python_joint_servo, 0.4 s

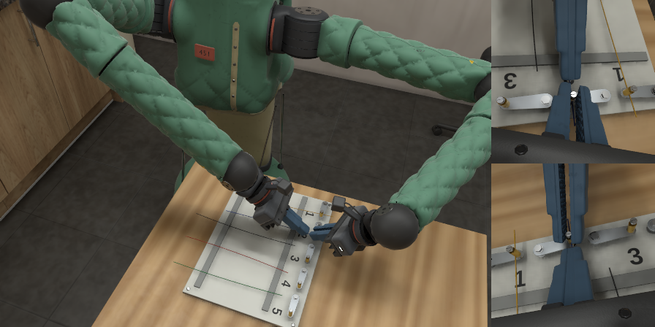R joints 122 1 -128 105 141 -1 158, 656 333 835, 10 76 -65, 99 -13 0, 0. L joints 101 71 -105 105 137 -79 93, 662 368 838, -29 -65 -70, -91 41 0, 8. Torso joints 456. Base. Camera 1289 333 1679, -68 -15 -71, -22 98 1
right.servo_j([2.135, 0.012, -2.228, 1.827, 2.460, -0.018, 2.765])
right.gripper.move(0.000)
left.servo_j([1.760, 1.237, -1.827, 1.833, 2.395, -1.387, 1.622])
left.gripper.move(0.008)
torso.move(0.456)
base.move(0.000, 0.000, 0.000)

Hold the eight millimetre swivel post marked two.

right.servo_j([2.136, 0.013, -2.228, 1.829, 2.459, -0.014, 2.764])
right.gripper.move(0.014)
left.servo_j([1.760, 1.237, -1.827, 1.833, 2.396, -1.387, 1.622])
left.gripper.move(0.023)
